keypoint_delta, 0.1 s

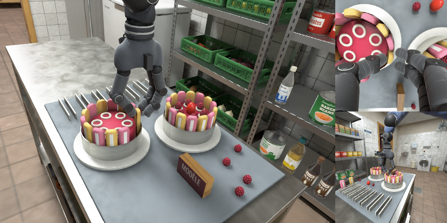R -44 322 494, 1 100 1, 85 -1 52, 14, tips 0 -19 176, 15 17 178, -15 18 178. Base. Camera 434, 5 55 83, 100 -9 0

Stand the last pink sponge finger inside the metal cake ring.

R500471514496500500508500497t500500500i500500500m500500500 B500500500
